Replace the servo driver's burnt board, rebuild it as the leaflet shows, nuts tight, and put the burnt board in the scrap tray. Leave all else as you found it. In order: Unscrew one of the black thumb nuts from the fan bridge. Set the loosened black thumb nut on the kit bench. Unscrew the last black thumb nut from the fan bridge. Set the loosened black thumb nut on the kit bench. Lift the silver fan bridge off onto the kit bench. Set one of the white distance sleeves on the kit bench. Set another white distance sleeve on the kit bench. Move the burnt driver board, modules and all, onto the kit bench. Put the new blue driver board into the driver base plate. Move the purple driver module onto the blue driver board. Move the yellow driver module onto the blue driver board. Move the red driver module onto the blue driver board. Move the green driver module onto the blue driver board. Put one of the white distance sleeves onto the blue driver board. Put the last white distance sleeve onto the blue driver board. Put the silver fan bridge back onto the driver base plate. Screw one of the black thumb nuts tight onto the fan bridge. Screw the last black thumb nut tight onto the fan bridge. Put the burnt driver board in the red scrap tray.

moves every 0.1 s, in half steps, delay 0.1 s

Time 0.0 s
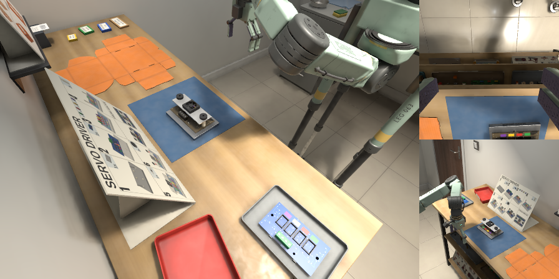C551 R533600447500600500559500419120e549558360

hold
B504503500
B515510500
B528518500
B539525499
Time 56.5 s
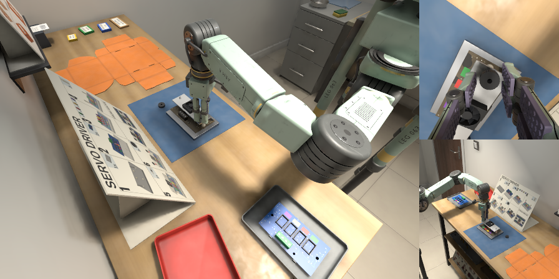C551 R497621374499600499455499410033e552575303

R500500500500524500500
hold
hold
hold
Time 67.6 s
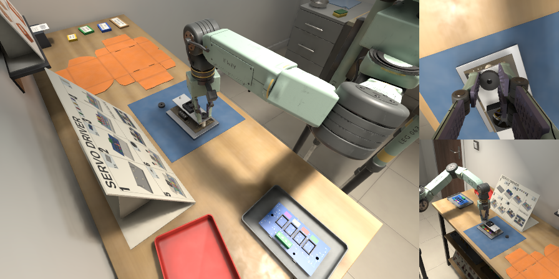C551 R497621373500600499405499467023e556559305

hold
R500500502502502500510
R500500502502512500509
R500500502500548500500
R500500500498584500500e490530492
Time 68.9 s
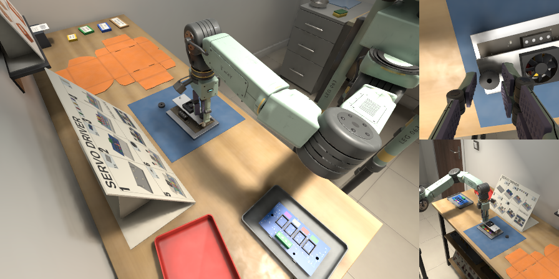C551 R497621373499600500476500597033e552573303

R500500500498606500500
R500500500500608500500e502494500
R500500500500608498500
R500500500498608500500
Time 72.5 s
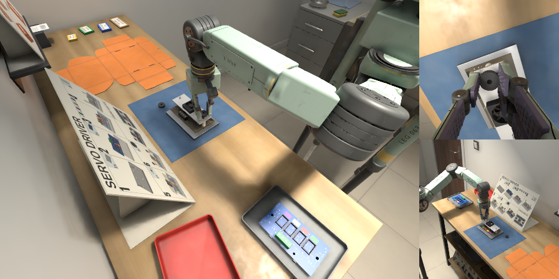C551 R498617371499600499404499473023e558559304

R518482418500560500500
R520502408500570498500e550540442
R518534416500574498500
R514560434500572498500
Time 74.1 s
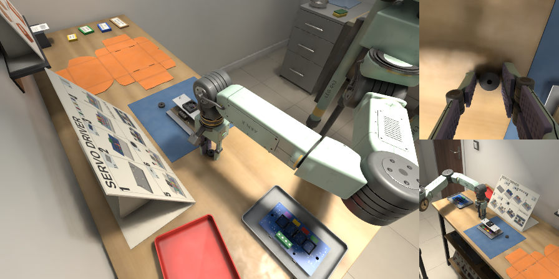C551 R503638347500600500425500566036e571580287

hold
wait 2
R500490500500500500519
R500474500
R500446500500502500500
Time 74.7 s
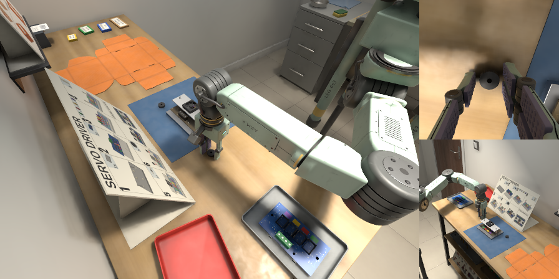C551 R503636347500600500425500566036e571580287

R498420504e498468508
R492408520500506500500
R482414540500508500500
R470438568500508500500
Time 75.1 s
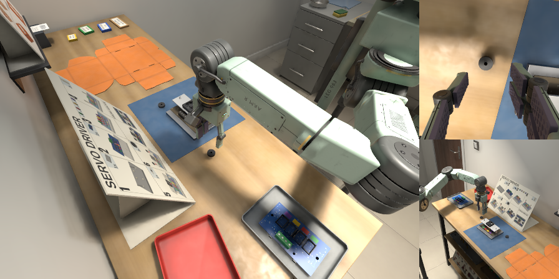C551 R502619350500600500428500569054e570573289

R462468588500508500500
R458488598500510500500
R458498598500508500500
R462504592500508500500
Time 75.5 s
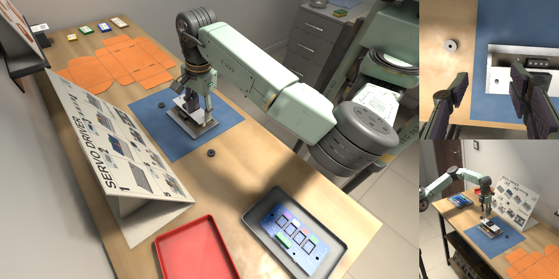C551 R493612369500600500432500574054e556566302

R466508582500508502500e446508562
R474516560
R484520538500502502500
R492514518
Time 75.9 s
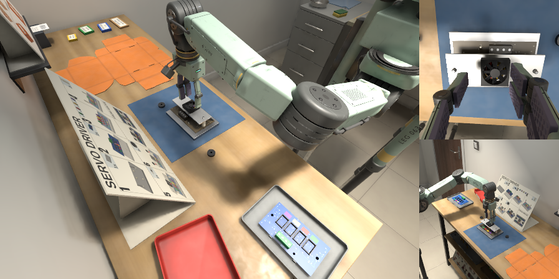C551 R487615386500600499435501576054e543567317

hold
hold
hold
hold
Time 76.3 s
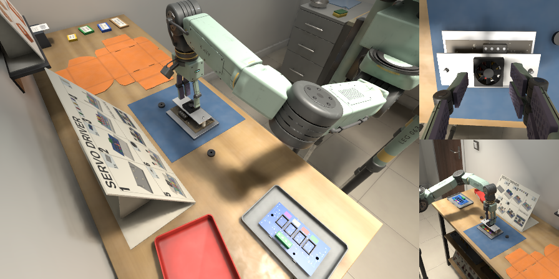C551 R486616386500600500436500577054e543568317

R500514500
R500526498
R500530498
R500526500
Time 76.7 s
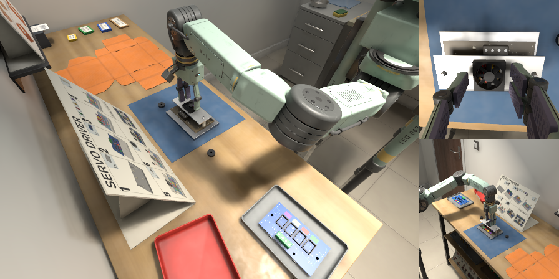C551 R486619386500600499436500576054e543569316

hold
R500506500
hold
hold
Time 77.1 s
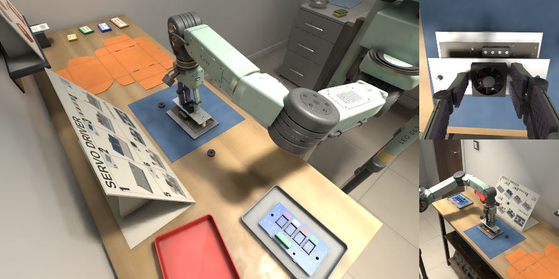C551 R486622386499600500436500576054e542571316

R500500500500502500482
hold
hold
hold
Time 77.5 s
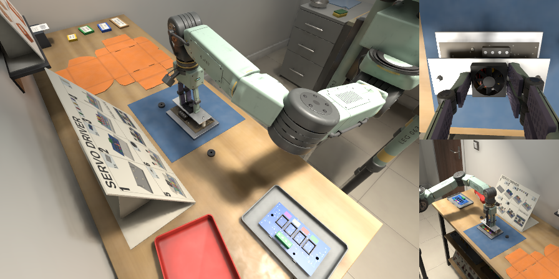C551 R486622386499600500436500577044e542571316

hold
hold
R500500500500500500492
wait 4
R500484500
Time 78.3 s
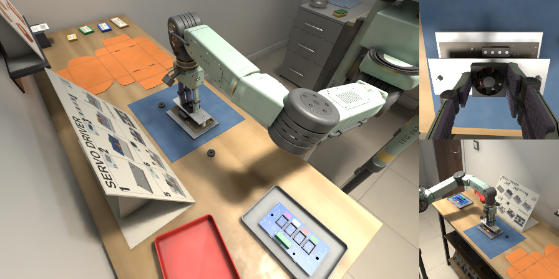C551 R486622386499600500436500577043e542571316

R504468504
R518464522
R534468542
R552482560
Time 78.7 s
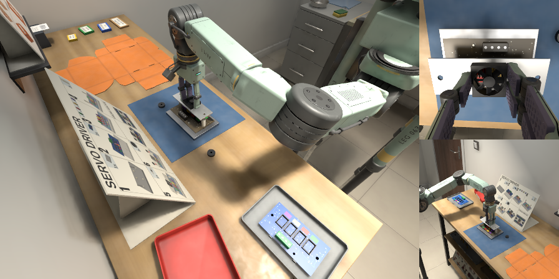C551 R488617388499600500436500577043e543568317

R562502570
R556532566
R544560554502498498500
R526576532e482542506
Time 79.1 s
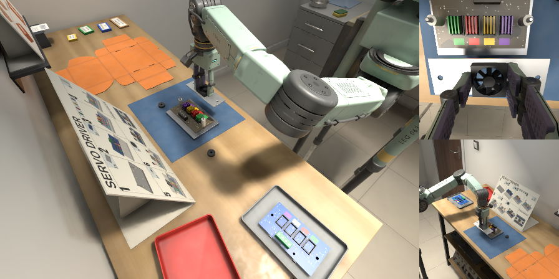C551 R500618402499600499436500577043e541565322

R510576512e486544500
R504564504
R502544500
R500522500
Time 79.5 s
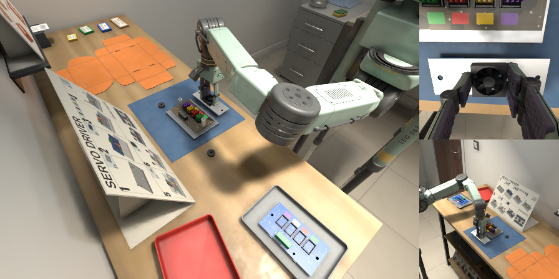C551 R503634406500600500436500576043e537574322

hold
R500500500
hold
R500500500500502500512
hold
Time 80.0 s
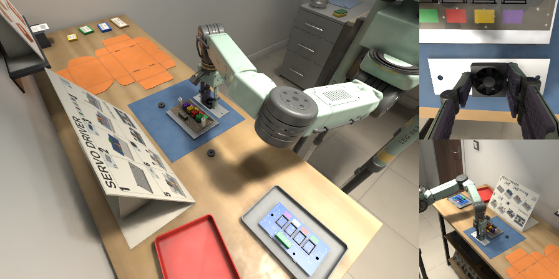C551 R503636406500600500436500577043e537574322

hold
hold
hold
hold
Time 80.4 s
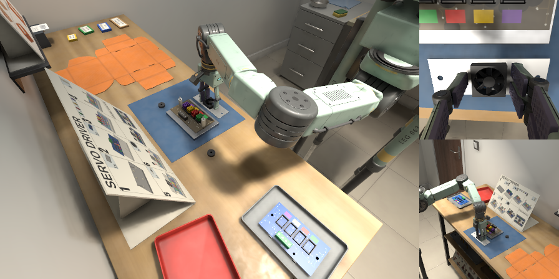C551 R503636406500600500436500577055e537575322

R500490500
R500476500500502500500
R498450498500512500500
R492428498500528500500
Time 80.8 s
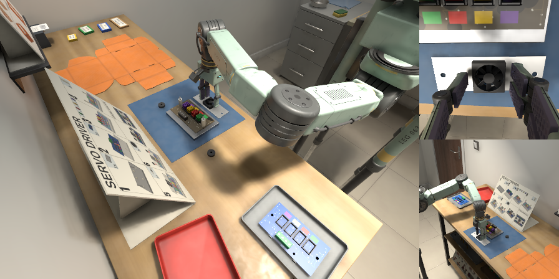C551 R503632406500600500438500578055e538573322

R474422494500548500500
R456430488500562500500
R434452482500570500500
R422478478498570500500
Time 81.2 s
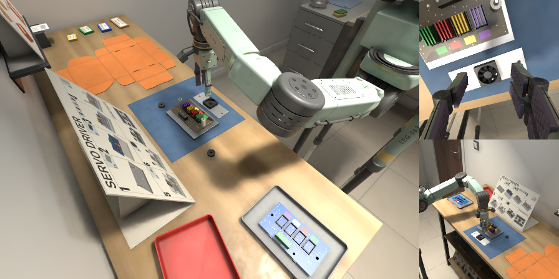C551 R496616404500600501472499596055e538568324

R418496478498568500500
R422506480500562500500
R438514484500548502500
R462518490500530502500
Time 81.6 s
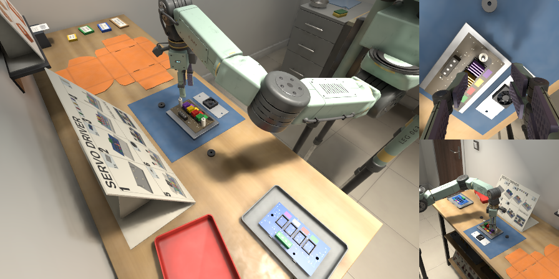C551 R479615400501600500520499598055e535571330

R482512494498514502500
R494506498498504502500
hold
hold
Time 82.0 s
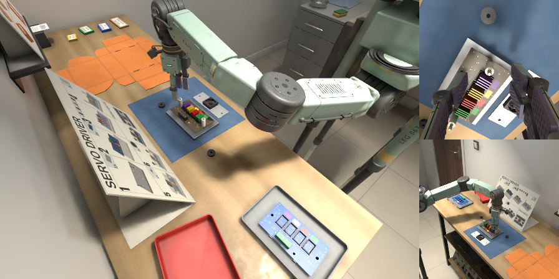C551 R476618399500600499530500595055e533573331

R500512500500500500471
R500526500
R500534500
R500534500
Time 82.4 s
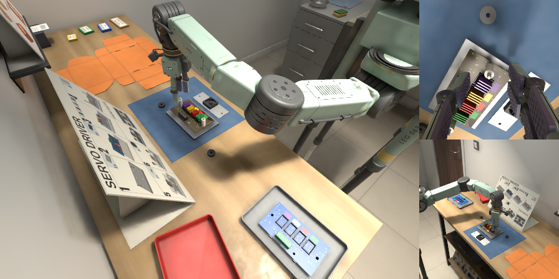C551 R476622399500600499530501595042e533575331

R502530500
R502526500
R500514500
hold
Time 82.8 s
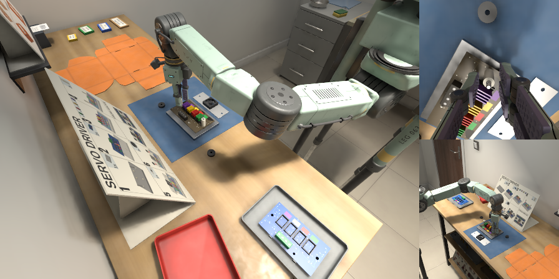C551 R476628399500600499530500595026e533578330

hold
R500498500502500500482
hold
R500500500
hold
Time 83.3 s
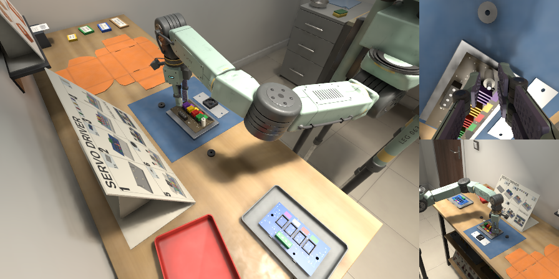C551 R476627399500600500530500596019e533578329

hold
hold
R500500502500500500497
hold
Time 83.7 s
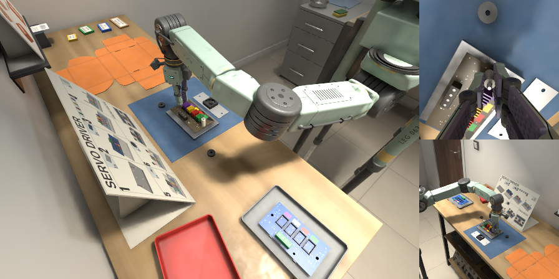C551 R476627399500600500530500596011e533578329

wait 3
R500480502
R500460502
R502446502
R500444504500502500500e500480512
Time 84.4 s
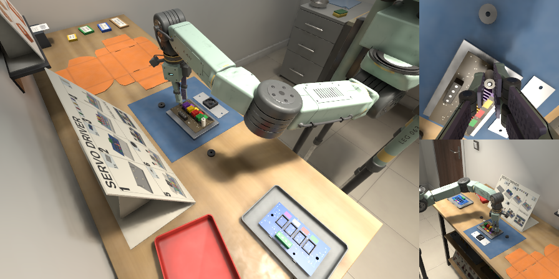C551 R476623399500600500530500596011e533576330

R488454518500512500500
R478468534500524500500
R472494540500532500500
R470520540500536500500
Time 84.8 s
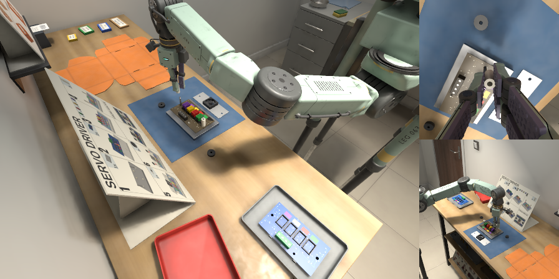C551 R473614402500600500538500592011e532572336

R478544528500536500500
R488556516500536502500
R494562506500536502500
R498564502500534500500
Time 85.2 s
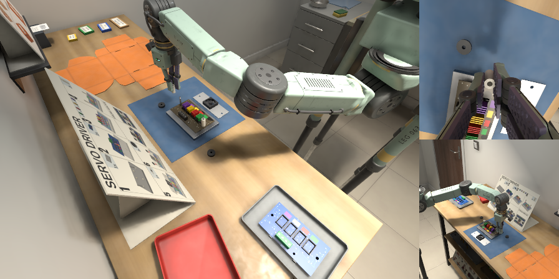C551 R468621409500600500562500579011e529576343

R498554500502526500500
R500540502502516500500
R500522500
hold
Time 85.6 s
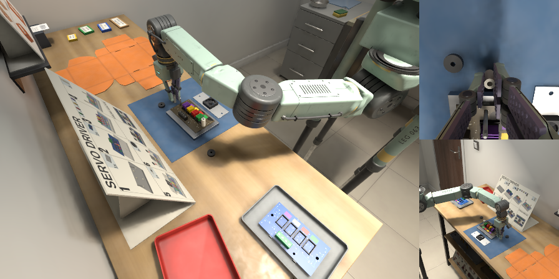C551 R468633409500600500576500565011e528582342

R500500500500500502500
hold
hold
R500500500500500500515
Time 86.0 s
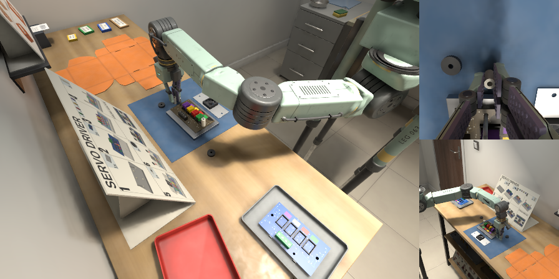C551 R468634409500600500577500564011e528583342

hold
hold
hold
hold
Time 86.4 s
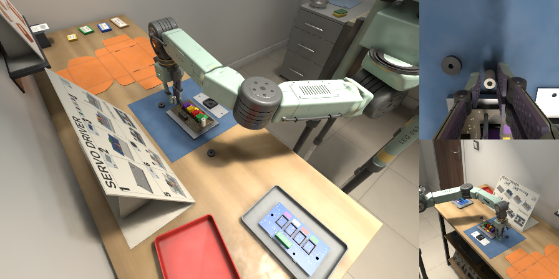C551 R468634409500600500577500564024e528583342

hold
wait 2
R500486500
R500468498
R504444496500506500500
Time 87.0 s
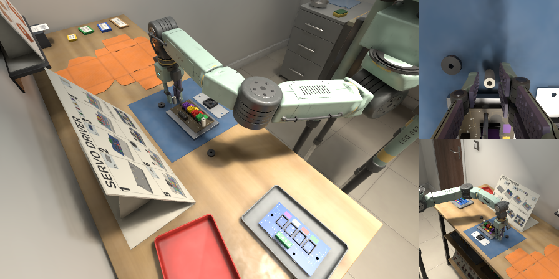C551 R468632409500600500577500564026e528581342

R510426488500514500500
R526426466500524500500
R544438442500530500500e528464436
R556466428500532498500e540468416
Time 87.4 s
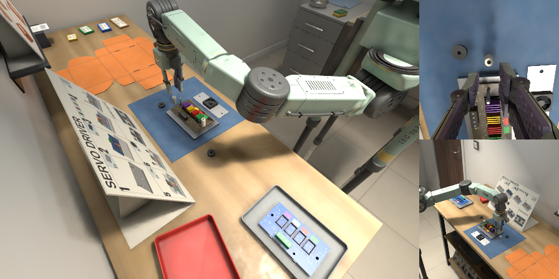C551 R472617404499600500585501553026e532573335

R562488422500532498500e546482408
R564500420500532498500
R566502418498534498500
R562504424498532498500e554500422
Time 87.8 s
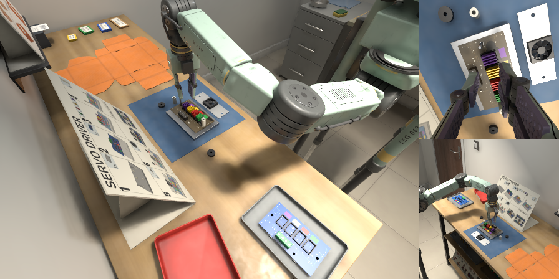C551 R484614389499600500594501534026e540571319

R554508432500526498500e556486434
R538516452500518498500e544488454
R524520470500512498500
R510514486500508498500
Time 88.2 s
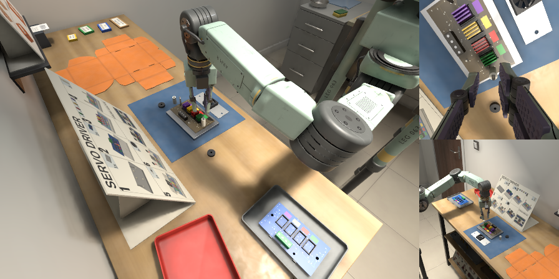C551 R495616375499600500599501515026e551570305

hold
hold
hold
R500514500
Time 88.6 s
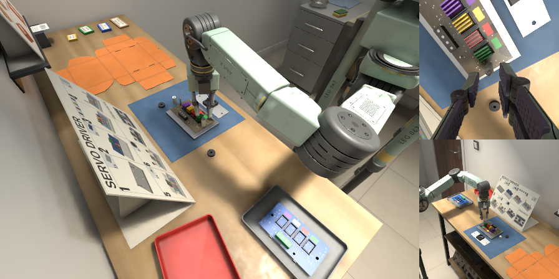C551 R497617374500600500599500512026e553571303

R502526500
R500534498
R500536498
R500532500
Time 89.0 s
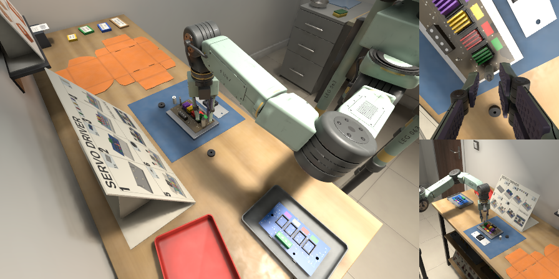C551 R497623373500600500599500512026e553573303

R500524500
R502514500
hold
hold
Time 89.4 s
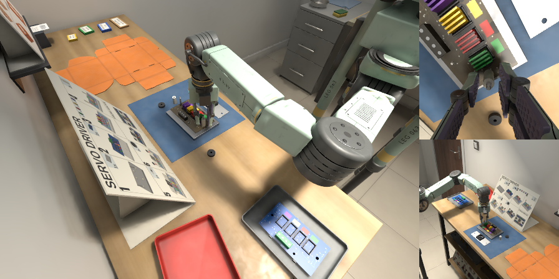C551 R497628373500600500599500512026e552575302

hold
R498500500500500500482
hold
hold
hold
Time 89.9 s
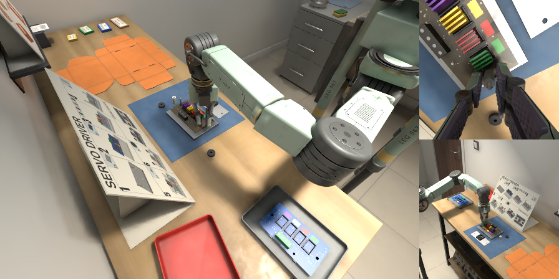C551 R497628373500600500599500512014e552575302

hold
hold
hold
hold
R500480500
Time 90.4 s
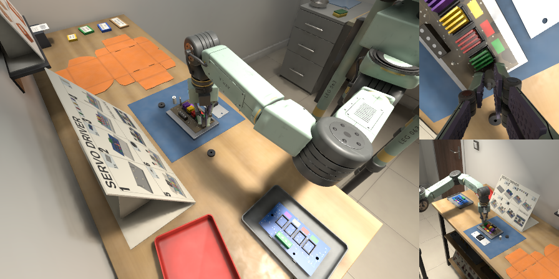C551 R497628373500600500599500512012e552575302

R500458500
R502446500
R506446502500498500500
R528454512500486498500
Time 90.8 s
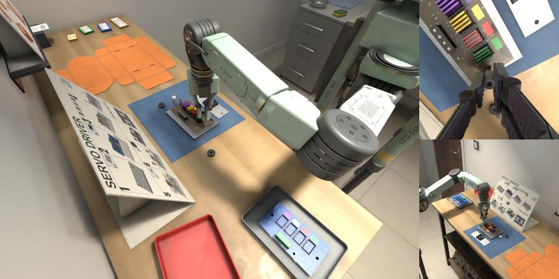C551 R497619373499600500599501512011e553572303

R554466524500476498500
R570482532500468500500
R578502536500462500500
R572530532500462498500
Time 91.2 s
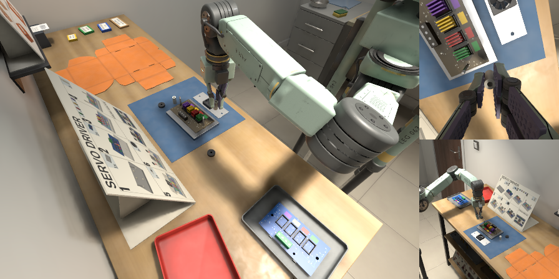C551 R511613380499600500594501535011e557564302

R558554528502462498500
R536572518502464498500
R518580508500466498500
R506568502500474500500
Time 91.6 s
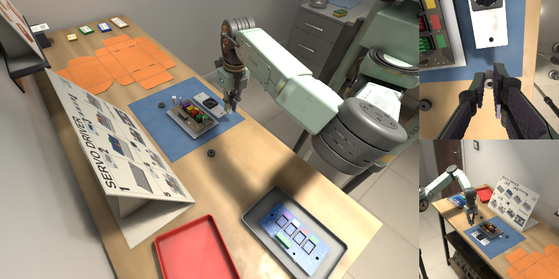C551 R520628384501600499581500559011e557565302

R500546500502486500500
R500524500
hold
hold
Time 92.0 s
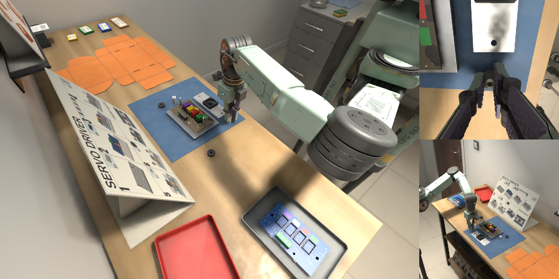C551 R520634384501600500577499564011e556568301

R500500500500500502515
hold
hold
hold
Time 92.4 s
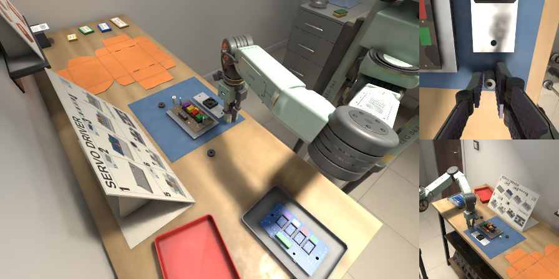C551 R520634384500600500577500564024e556568301

hold
hold
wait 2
R500486500500500500540
R498468500500500500540
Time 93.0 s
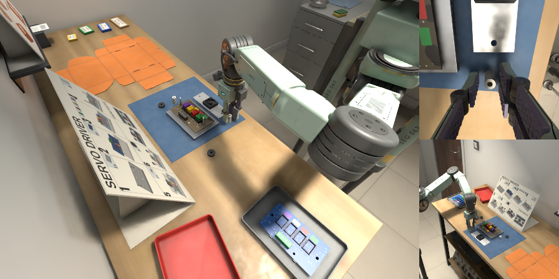C551 R520634384500600500577500564026e556568301

R488448500500500500540
R472438502498500500540
R446448504500500498540
R422466506500500498540
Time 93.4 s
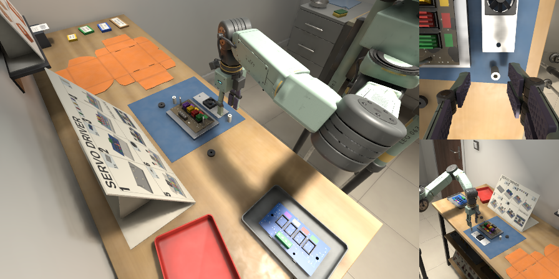C551 R514621385500600500577500564058e555563304

R410484504500500500539
R408496506
R416506506
R426510504
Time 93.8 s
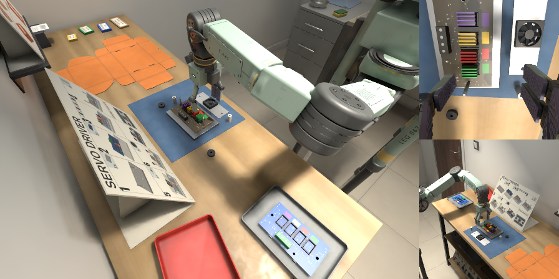C551 R497619386501600501577499564089e549564310

R446514502
R468516502
R484512502
hold
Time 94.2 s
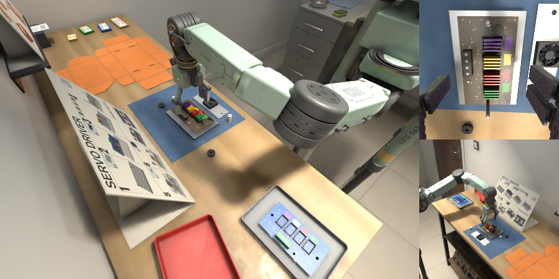C551 R487622386501600500577499564097e544566316

hold
hold
R500514500
R500528500
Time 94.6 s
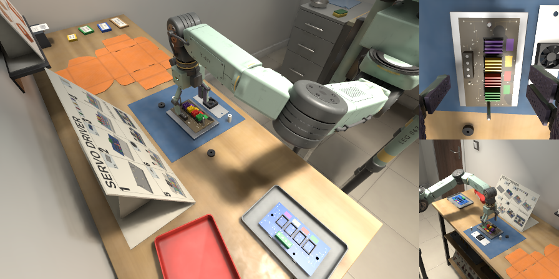C551 R486622386500600500577500564097e544566316

R500538500
R500540500
R500536500
R502528500
